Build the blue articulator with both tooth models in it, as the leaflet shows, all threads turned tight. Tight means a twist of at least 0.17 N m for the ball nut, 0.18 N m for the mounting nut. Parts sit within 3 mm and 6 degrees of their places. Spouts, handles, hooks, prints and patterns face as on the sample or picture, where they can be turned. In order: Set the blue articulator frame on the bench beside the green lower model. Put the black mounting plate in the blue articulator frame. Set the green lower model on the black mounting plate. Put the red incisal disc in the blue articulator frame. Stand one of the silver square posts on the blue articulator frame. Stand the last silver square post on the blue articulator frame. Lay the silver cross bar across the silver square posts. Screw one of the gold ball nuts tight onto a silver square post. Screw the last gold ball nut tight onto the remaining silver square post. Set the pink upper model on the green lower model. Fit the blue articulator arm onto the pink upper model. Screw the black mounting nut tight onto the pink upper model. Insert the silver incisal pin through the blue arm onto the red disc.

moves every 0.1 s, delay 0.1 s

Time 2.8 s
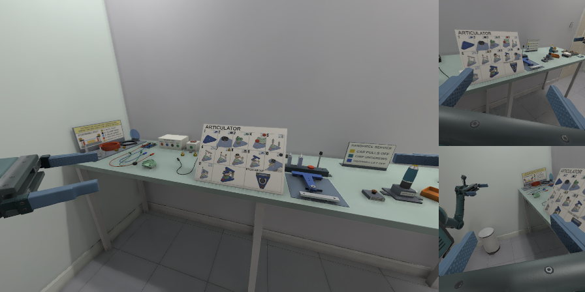C519 R585531308408507539539501592110e616592254 L437534317579506561560511421110e381596248 E500519

hold
R500499500 L500498500
R500494500e500494500 L500494500e500494500
R500489500e500488500 L500489500e501489500
R500484500e499484500 L500484500e501484499
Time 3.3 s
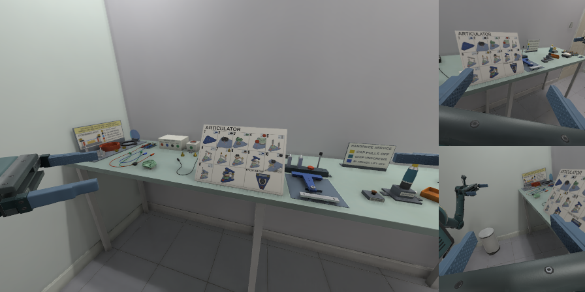C519 R585531308408507539539501592110e616592254 L437534317579506561560511421110e381596248 E500519

R500480500e500480500 L500480500e500480500
R500475500e502476501 L500475500e498476501
R500474500e502475501 L500474500e497475502
R500475500e502476501 L500475500e498475501
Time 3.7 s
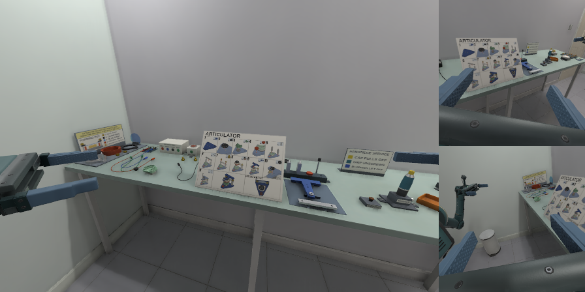C519 R585529308408507539539501592110e617591254 L437533317579506561560511421110e380594248 E500519

R500478500e500479500 L500479500e500479500
R500479500e500479500 L500479500e500479500
R500481500e500481499 L500480500e501481500
R500480500e500480500 L500480500e500480500
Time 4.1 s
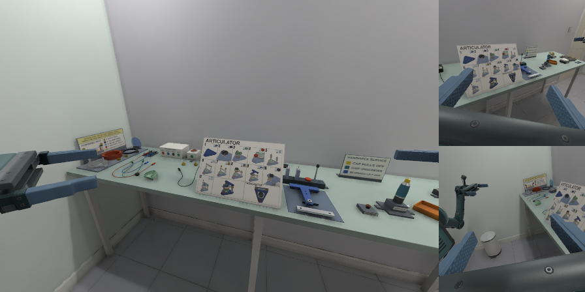C519 R585529308408507539539501592110e617591254 L437532317579506561560511421110e380594248 E500519

R500480500e500481500 L500481500e501481499
R500480500e500480500 L500480500e500480500
R500482500e499481500 L500481500e500481500
R500480500e500480500 L500480500e500480500
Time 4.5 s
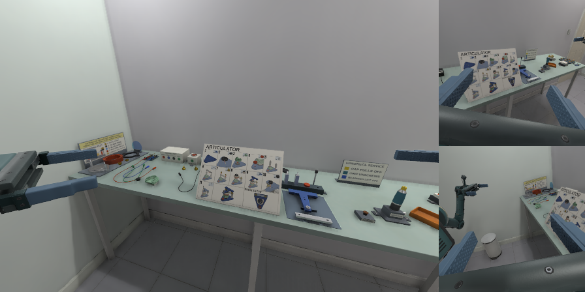C519 R585529308408507539539501592110e617591254 L437533317579506561560511421110e380594248 E500519

R500480500e500480500 L500480500e500480500
R500480500e500480500 L500480500e500480500
R500481500e499481500 L500482500e501481499
R500480500e500480500 L500480500e501480500
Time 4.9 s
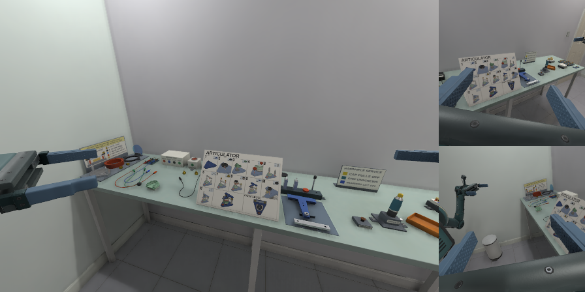C519 R585529308408507539539501592110e617591254 L437533317579506561560511421110e380594248 E500519

R500480500e500480500 L500479500e500480500
R500480500e500480500 L500480500e500480500
R500482500e499482499 L500483500e501482499
R500486500e497484499 L500486500e504485497
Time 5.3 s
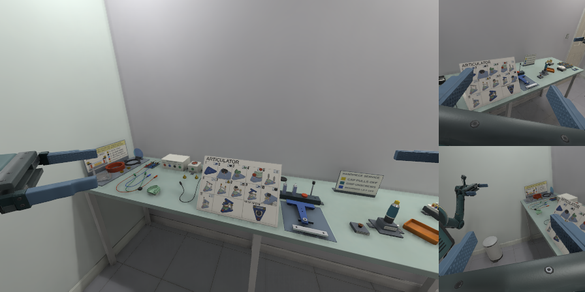C519 R585529308408507539539501592110e617591254 L437533317579506561560511421110e380595248 E500519

R500491500e497490499 L500491500e503490498
hold
hold
hold
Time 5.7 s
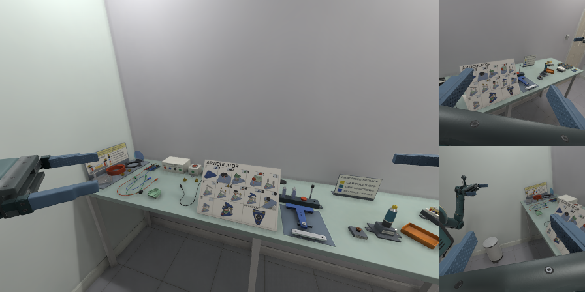C519 R585531308408507539539501592110e616592254 L437535317579507561560511421110e381596247 E500519

hold
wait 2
B505502498
B512505496
B520508493
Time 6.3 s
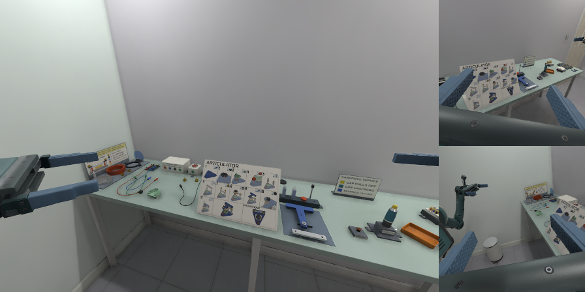C519 R585531308408506539539501592110e616592255 L436534317579506561560511421110e380596249 E500519

B528512490
B535515487
B542517485
B548519483
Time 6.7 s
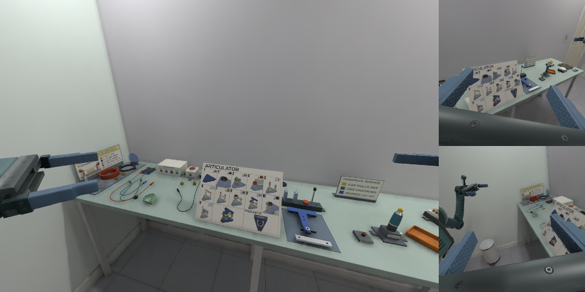C519 R585531308408506539539501592110e616592256 L437534317579506561560511421110e380596251 E500519

B553521480
B557523479
B560524478
B564526477
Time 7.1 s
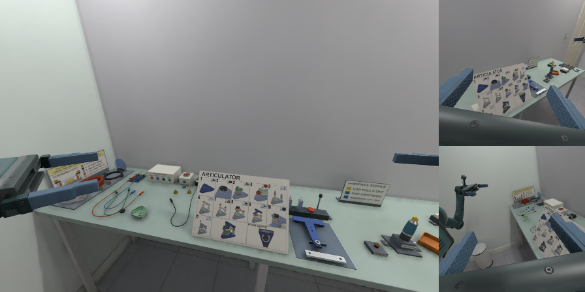C519 R585531308408506539539501592110e615592257 L437534317579506561560511421110e380596253 E500519

B564526477
B564526477
B565526476
B564525476
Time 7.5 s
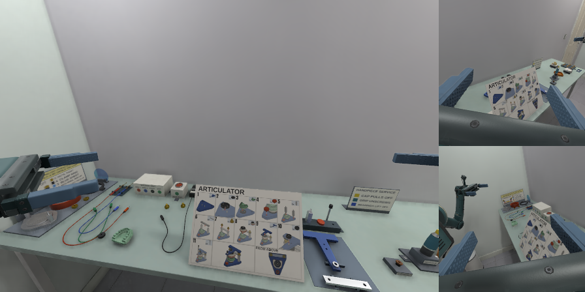C519 R585531308408507539539501592110e615592256 L437534317579506561560511421110e380596252 E500519

B562524478
B557523480
B553522481
B548520482
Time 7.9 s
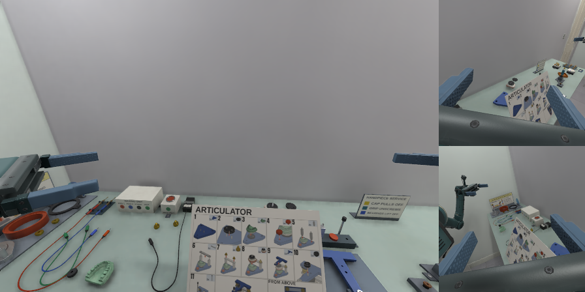C519 R585531308408507539539501592110e615592256 L437534317579507561560511421110e380596251 E500519

B542517484
B536514487
B528511490
B520509493
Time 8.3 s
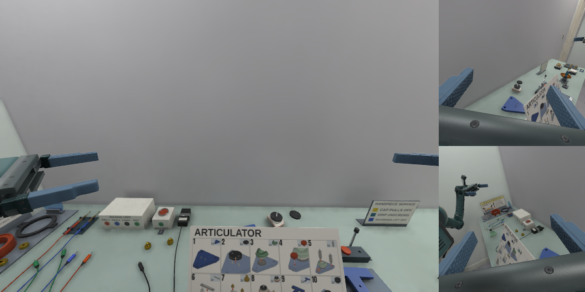C519 R585531308408507539539501592110e616592254 L437534317579507561560511421110e380596249 E500519

B512506495
B505502498
hold
hold
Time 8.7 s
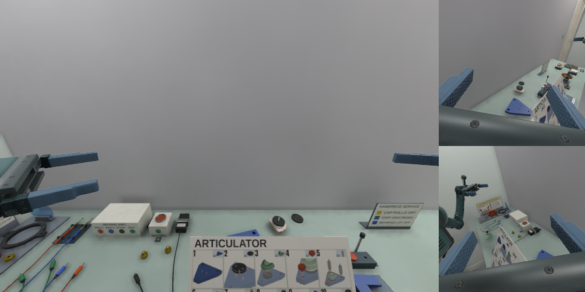C519 R585531308408507539539501592110e617592254 L437534317579506561560511421110e381596247 E500519

hold
hold
hold
hold
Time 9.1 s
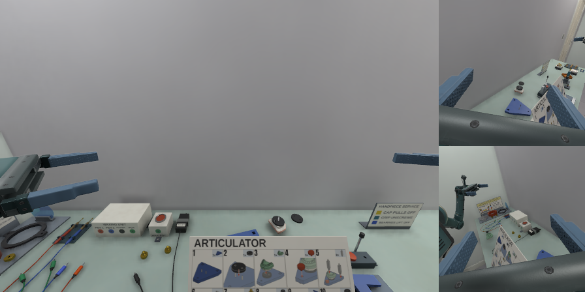C519 R585531308408507539539501592110e616592254 L437534317579506561560511421110e381596248 E500519

E500502
E500519
E500549
E499581
E499603
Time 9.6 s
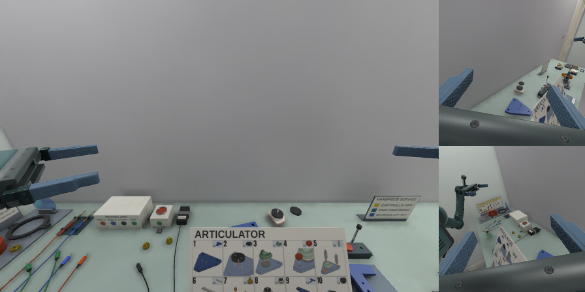C526 R585528308408507539539501592110e616590254 L437532317579506561560511421110e381593248 E500525

E499604
E499584
E500551
hold
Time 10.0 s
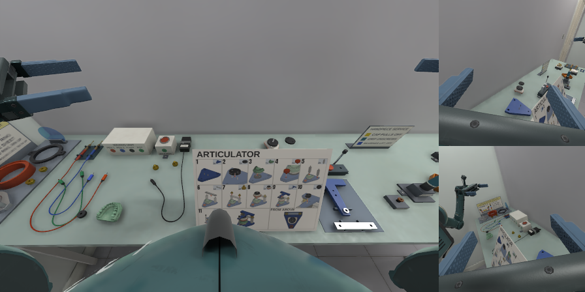C549 R585519312408507539539501592110e616581258 L436523321579506561560511421110e381585251 E500549

hold
hold
hold
hold
hold
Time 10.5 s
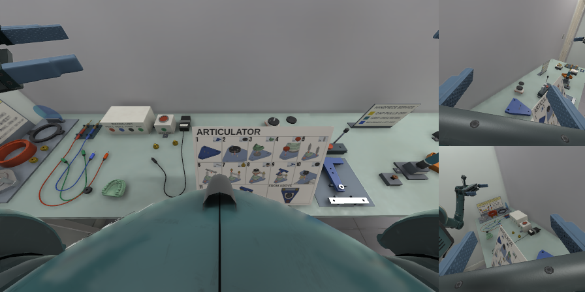C552 R585518312408507539539501592110e616580258 L436522322579506561560511421110e381584252 E500552

L503500507499501501460
L507501515498502502460
L514505526497504503460
L520510534497506504460
L526518536496507504460
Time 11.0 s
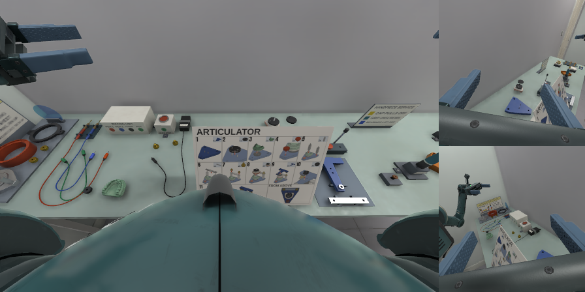C552 R585518312408507539539501592110e616580258 L441524330581511557556511418081e378576259 E500552

L530526534496507505460
L532532530496507505460e515503529
L533536527496507505463e519508527
L533539523496507506500e520509524
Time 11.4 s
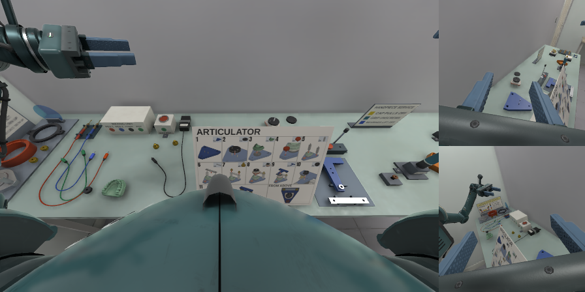C552 R585518312408507539539501592110e616580258 L454535344586520547546509412046e383576271 E500552

L533540520496507506500e521509522
L533541518496507506500e522510520
L533542516496507506500
L533543514497507506500
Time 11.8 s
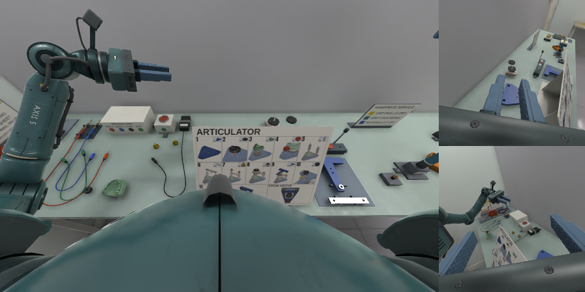C552 R585518312408507539539501592110e616580258 L468553353588531536536507407022e393580280 E500552

L532543513497506506500
L532543512497506506500
L532543511497507507500
L532544509497507507500
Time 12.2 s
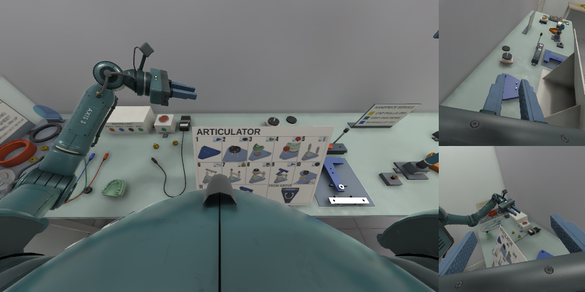C552 R585518312408507539539501592110e616580258 L482572358588540525525505403022e403583286 E500552

L533544508497507507500
L533544506498507506500
L532543505498507506500
L533543503498506507500
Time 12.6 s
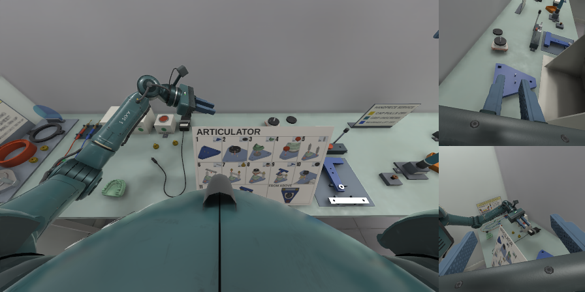C552 R585518312408507539539501592110e616580258 L497591361586549514514503401022e415585292 E500552

L533542501498506507500
L532539497499506506500
L531535493499506506500
L524525492499504505500
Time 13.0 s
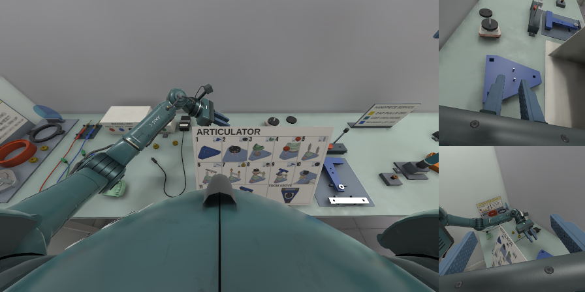C552 R585518312408507539539501592110e616580258 L511609361582558504504502400022e427586296 E500552

L516515494499503503500
L507507497
hold
hold
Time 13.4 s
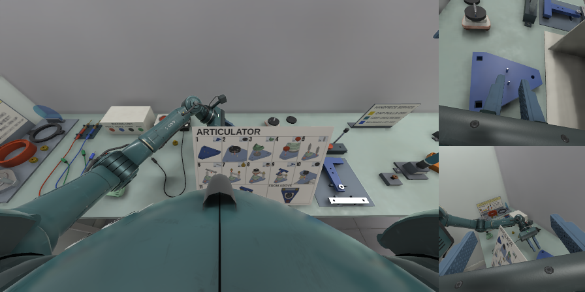C552 R585518312408507539539501592110e616580258 L517615359579561500500501400022e431586297 E500552

L502503500
L506508500
L512514500
L515518500e517505498
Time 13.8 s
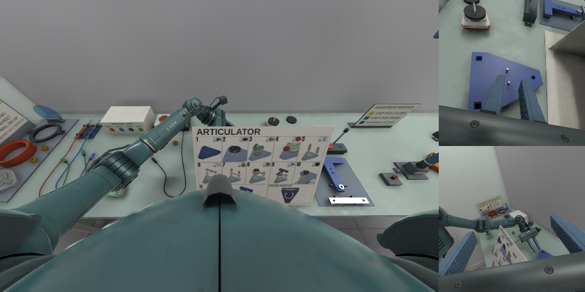C552 R585518312408507539539501592110e616580258 L519617359579561500500501400022e434586297 E500552

L514519499500500501500
L512519500500499501500
L507517500
L502515500
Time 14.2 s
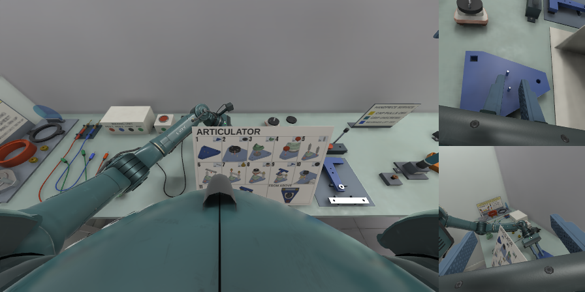C552 R585518312408507539539501592110e616580258 L525625359579561501500500400022e440588296 E500552

L500510500
L501505500
L500503500
hold
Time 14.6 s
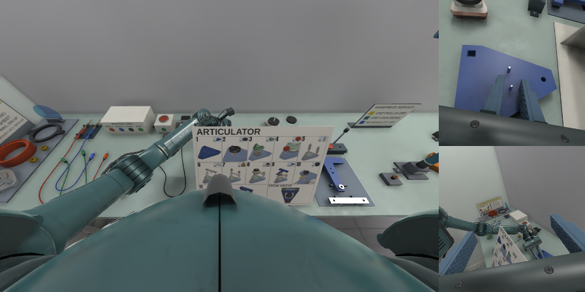C552 R585518312408507539539501592110e616580258 L525629358579562501501500400022e441588295 E500552

hold
L500500500500500500478
hold
hold
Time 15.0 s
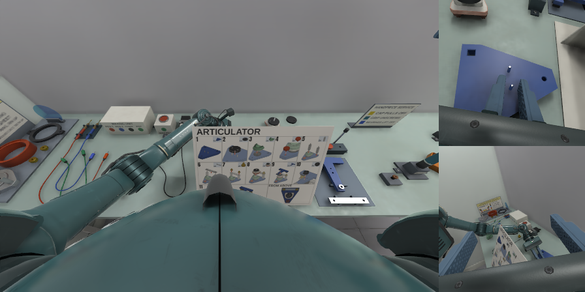C552 R585518312408507539539501592110e616580258 L525629359579562501501500400011e441588295 E500552

hold
hold
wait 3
L499496501
L498490502
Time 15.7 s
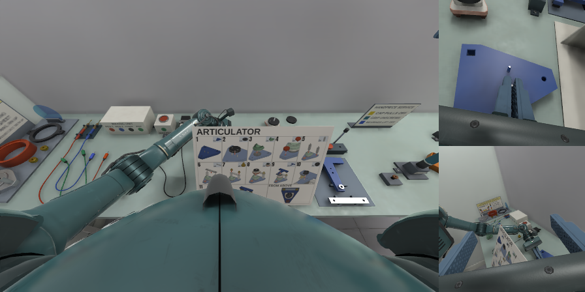C552 R585518312408507539539501592110e616580258 L525629358579562501501500400004e441588295 E500552

L495480507500499500500
L491471512501497499500
L484467516501496499500
L479466518501496499500
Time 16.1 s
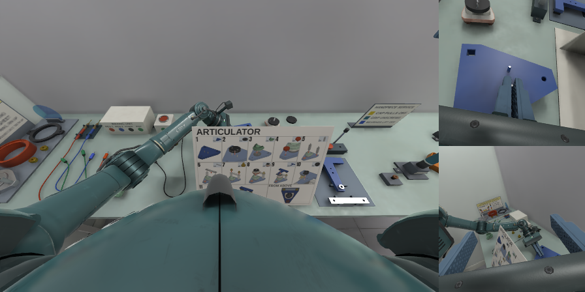C552 R585518312408507539539501592110e616580258 L520620363578563503504500400004e437585298 E500552

L476467518501496499500
L473469517501496499500
L471470516500496499500
L469472514500496499500
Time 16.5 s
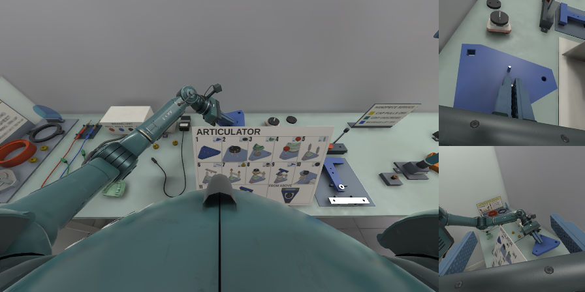C552 R585518312408507539539501592110e616580258 L509607370578562508510500401004e430580301 E500552

L467476512501496499500
L465478511501496499500e482495498
L464479509500496499500
L462481507500496500500
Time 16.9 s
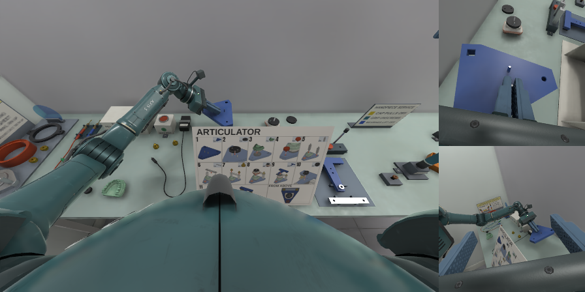C552 R585519312408507539539501592110e616580258 L494598375578562512516500401004e422577301 E500552

L461484506501496500500
L460484505501496499500
L459487503501496499500
L458488501501496499500
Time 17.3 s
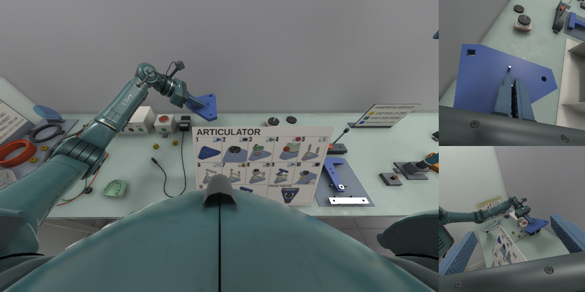C552 R585519312408507539539501592110e616580258 L477592377577562517522500402004e412574298 E500552

L458491499500496500500
L458492499500496500500
L458494498501495499500
L458496496501495499500
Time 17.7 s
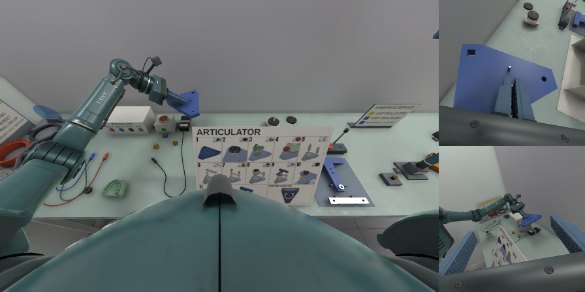C552 R585519312408507539539501592110e616580258 L459589377575562522528500404004e402573293 E500552

L458498495500496500500
L458498494500496500500
L459500493501496499500e483502484
L458502492501496499500
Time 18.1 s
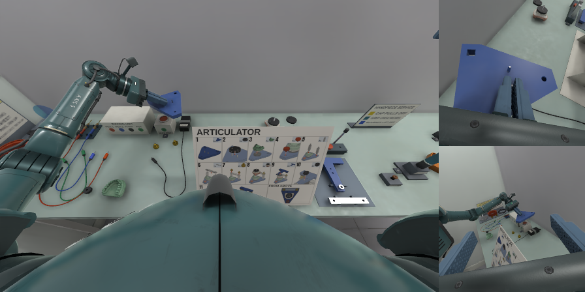C552 R585519312408507539539501592110e616580258 L440589375574562527535500406004e393572287 E500552

L459504490501496500500
L459505490501496500500
L462507489500496499500
L462509488500496499500
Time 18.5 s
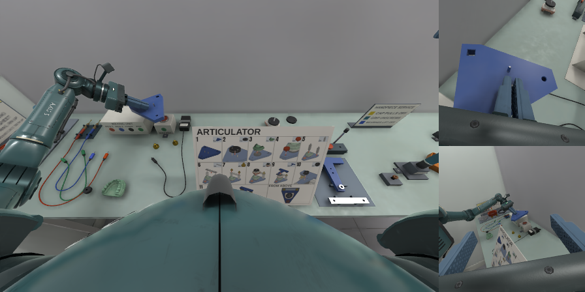C552 R585518312408507539539501592110e616580258 L425592371572562531539500408004e388572281 E500552

L463510487501496500500
L467509487501496500500
L476507489500497500500
L485503493
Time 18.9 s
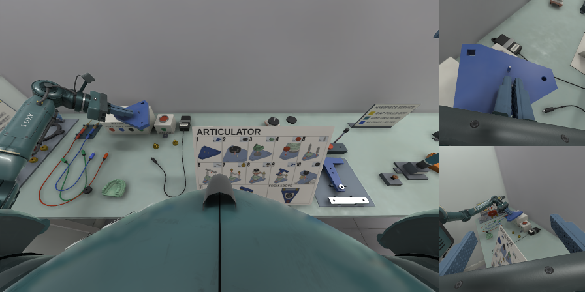C552 R585518312408507539539501592110e617580258 L409597365570562535545500411004e381572272 E500552

L493501497
L498499499
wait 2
L500497500501499499500
B499499500
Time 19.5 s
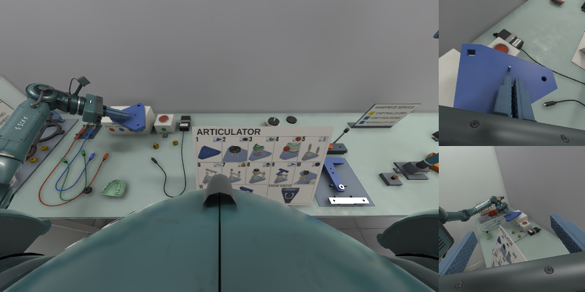C552 R585518312408507539539501592110e616580258 L407598364570562535545500411004e381572271 E500552

B495495500
B488487500
L501497498 B481479500
L502496498502500500500 B476474500
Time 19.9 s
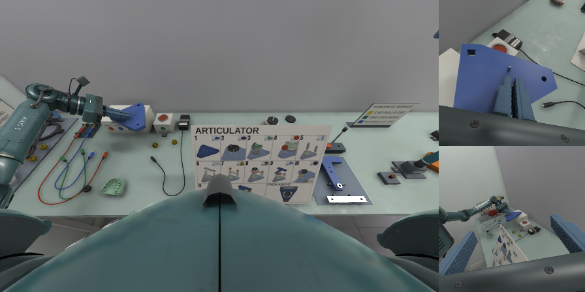C553 R585518312408507539539501592110e618580256 L407598364570562536546499411004e383572269 E500552

B476473500
B479476500
B485484500
B493493500
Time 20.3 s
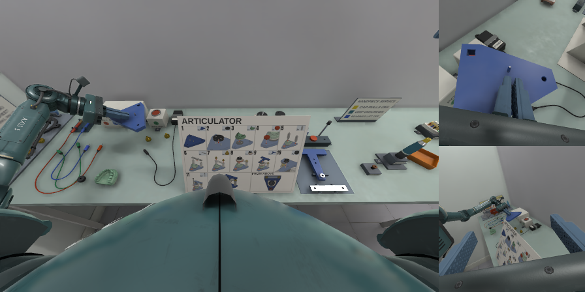C552 R585518312408506539539501592110e617580258 L407597365570562536546501411004e381572270 E500552

B499496500
B502493500
B501491500
B500493500
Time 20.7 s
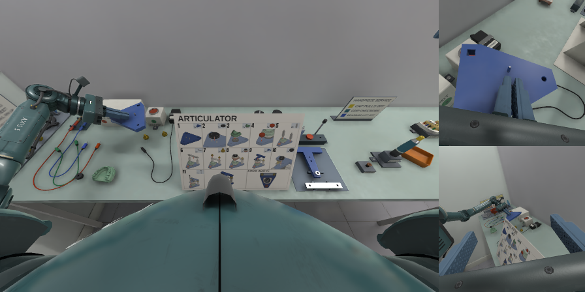C552 R585518312408507539539501592110e617580258 L407598364570561536546500411004e382572270 E500552

B501494500
B502489500
B504484500
B504483500
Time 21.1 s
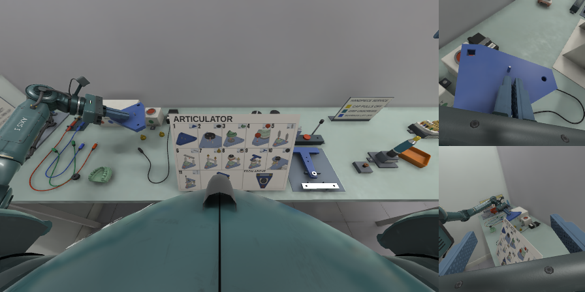C552 R585518312408507539539501592110e618580258 L408598365570561536546500411004e382572271 E500552

B502489500
hold
hold
hold
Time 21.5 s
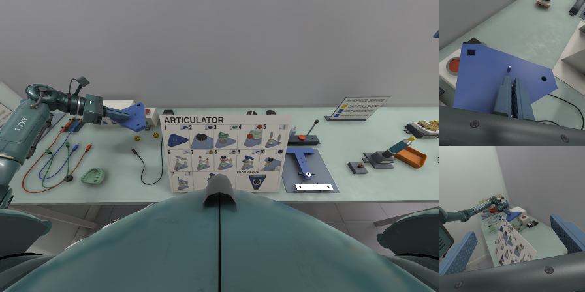C552 R585518312408507539539501592110e616580258 L407597365570562536546500411004e381572271 E500552

hold
hold
hold
L499498499
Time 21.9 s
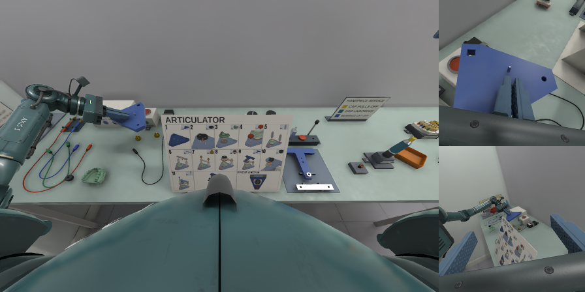C552 R585518312408507539539501592110e616580258 L407597365570562536546500411004e381572271 E500552

L495500497
L490502495501499500500
L482507491501498499500
L476511487501497499500
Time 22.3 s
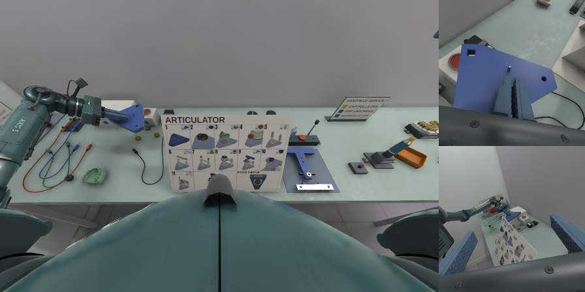C552 R585518312408507539539501592110e616580258 L405598364570562537546501411004e380572269 E500552

L473515484500496500500
L472517482500496500500
L473519481500497500500
L475520480501497500500
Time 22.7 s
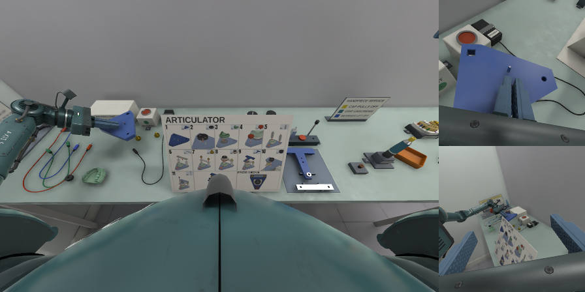C552 R585518312408507539539501592110e616580258 L393606356568561541552500414004e376572261 E500552

L477522480501496499500
L479523479500496500500
L482522480500496500500
L485520481501497500500
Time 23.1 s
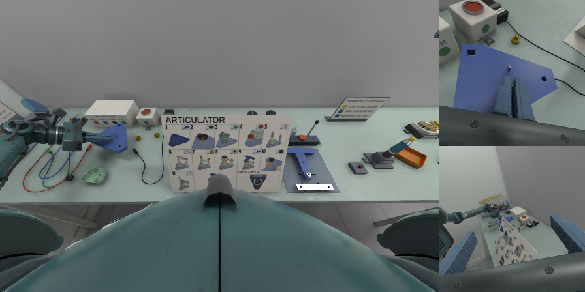C552 R585518312408507539539501592110e617580258 L383617348565562544556500417004e375573253 E500552

L489515485501498500500
L493509491
L497503496500499499500
hold
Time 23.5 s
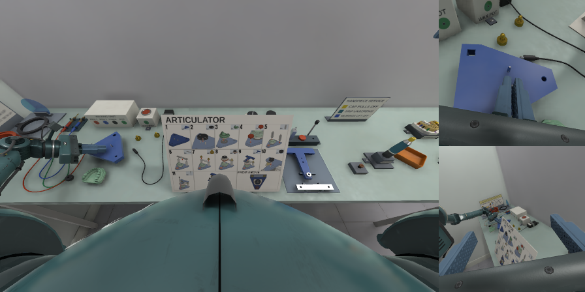C552 R585518312408507539539501592110e616580258 L379623342564562546559501419004e374574250 E500552

L500498500501500500500
hold
hold
L500501499
L500504499
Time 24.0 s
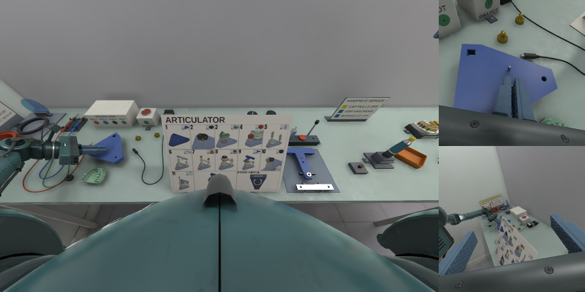C552 R585518312408507539539501592110e616580258 L379624342564562547559500419004e374575250 E500552

L500508500
L500509500
L501509499
L500506499
